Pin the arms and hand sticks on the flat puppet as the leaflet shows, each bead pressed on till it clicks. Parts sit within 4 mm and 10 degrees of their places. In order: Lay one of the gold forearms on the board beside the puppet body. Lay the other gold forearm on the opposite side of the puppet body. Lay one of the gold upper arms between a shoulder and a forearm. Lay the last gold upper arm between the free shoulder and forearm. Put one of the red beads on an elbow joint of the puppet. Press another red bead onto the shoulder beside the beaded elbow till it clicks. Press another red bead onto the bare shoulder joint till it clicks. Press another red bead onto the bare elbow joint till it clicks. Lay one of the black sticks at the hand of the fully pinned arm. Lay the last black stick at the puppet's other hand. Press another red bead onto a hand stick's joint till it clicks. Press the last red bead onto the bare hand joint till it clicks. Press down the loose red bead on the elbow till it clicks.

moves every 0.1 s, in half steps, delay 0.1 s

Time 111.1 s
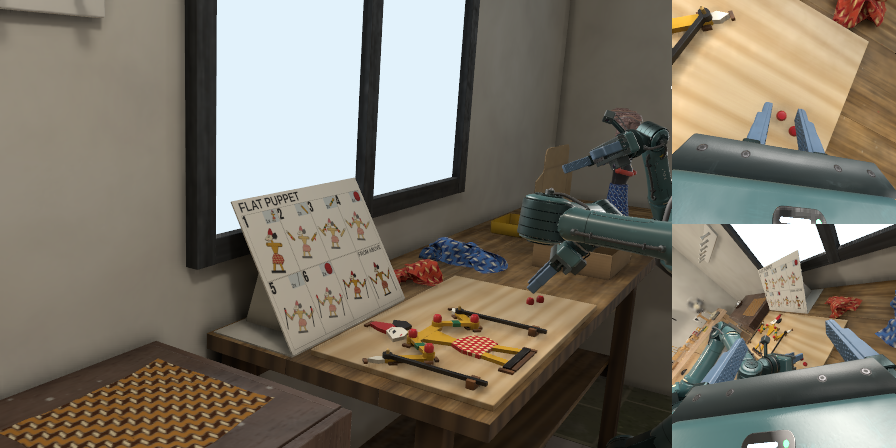C512 R644547668410528466479541589110e726593714 L613614632442579519530500595033e597561565

L494526504499500502500
L494530504
L495526502
L497518501
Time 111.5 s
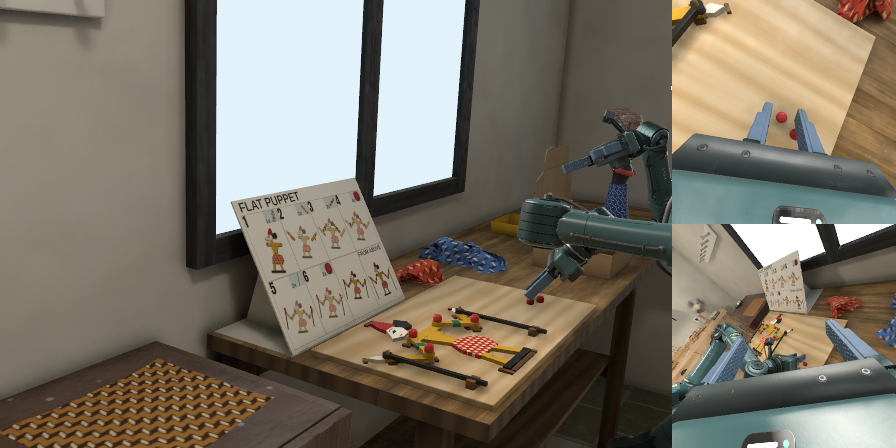C512 R644547668410528466479541589110e726593714 L612619633441578518530501595033e597564565

L500514500
hold
hold
hold
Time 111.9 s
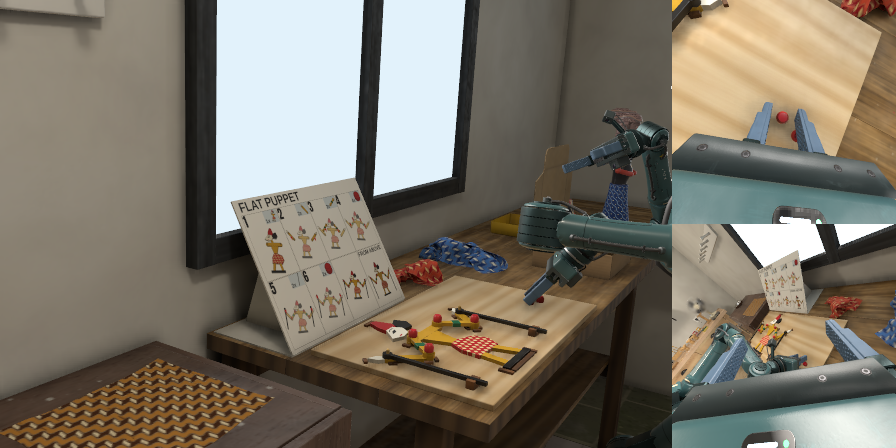C512 R644547668410528466479541589110e726593714 L611621633441578518530501595033e597565566

L500500500500500500467
hold
hold
hold
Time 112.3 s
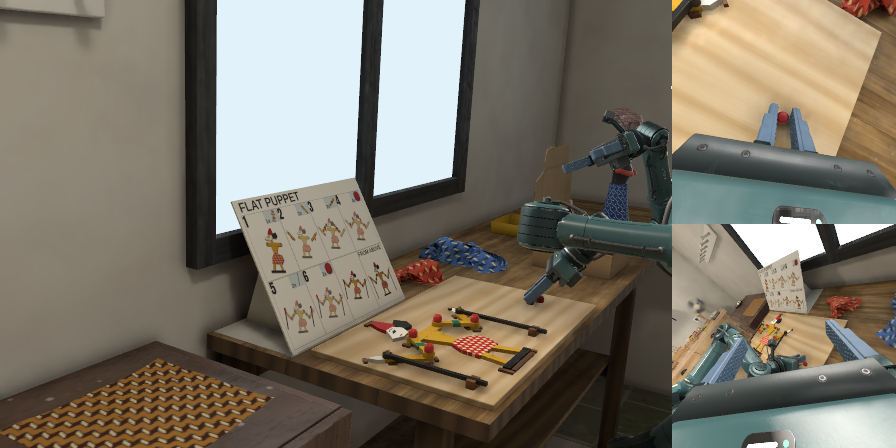C512 R644547668410528466479541589110e726593714 L611621633441578518530501595016e597565566

hold
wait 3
L499476497
L493454492
L477444474
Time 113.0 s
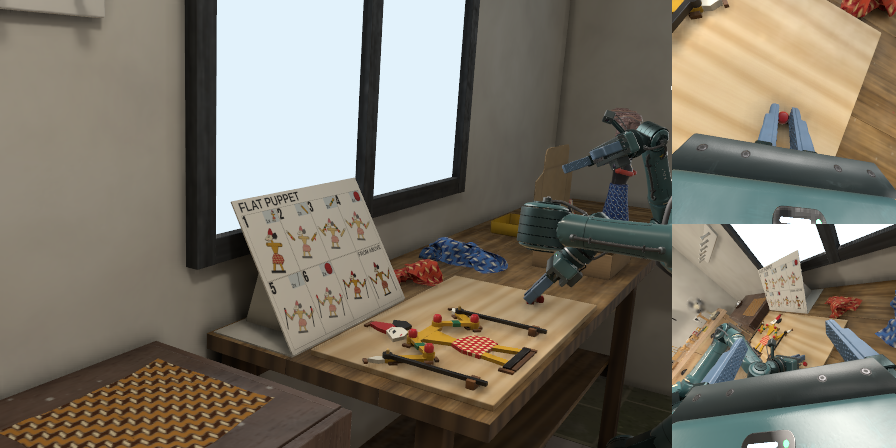C512 R644547668410528466479541589110e726593714 L611618633441578519530500595016e596563564

L459448455
L442458439500498500500
L434474428
L431488425e486492389
